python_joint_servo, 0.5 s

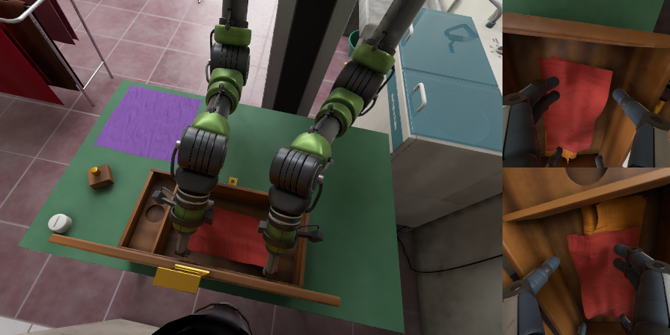R joints -6 27 85 -10 -66 -167, 709 -180 54, 10 -1 -99, -99 12 -10, 80, tips 0 -49 145, 12 48 147, -12 48 147. L joints -23 33 74 -18 -65 -155, 708 -2 53, 10 0 -99, 99 1 10, 79, tips 0 49 146, 12 -47 147, -12 -47 147. Torso joints 556. Base. Camera 833 -68 651, -48 -3 -88, -20 98 8
right.servo_j([-0.098, 0.467, 1.478, -0.170, -1.156, -2.919])
right.gripper.move(0.080)
right.move_thumb(0.000, -0.049, 0.145)
right.move_index(0.012, 0.048, 0.147)
right.move_middle(-0.012, 0.048, 0.147)
left.servo_j([-0.398, 0.583, 1.285, -0.320, -1.129, -2.709])
left.gripper.move(0.079)
left.move_thumb(0.000, 0.049, 0.146)
left.move_index(0.012, -0.047, 0.147)
left.move_middle(-0.012, -0.047, 0.147)
torso.move(0.556)
base.move(0.000, 0.000, 0.000)

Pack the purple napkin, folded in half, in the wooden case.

right.servo_j([-0.101, 0.486, 1.553, -0.172, -1.250, -2.925])
right.move_thumb(0.000, -0.050, 0.145)
left.servo_j([-0.400, 0.596, 1.366, -0.309, -1.220, -2.738])
left.gripper.move(0.080)
left.move_index(0.012, -0.049, 0.147)
left.move_middle(-0.012, -0.048, 0.147)
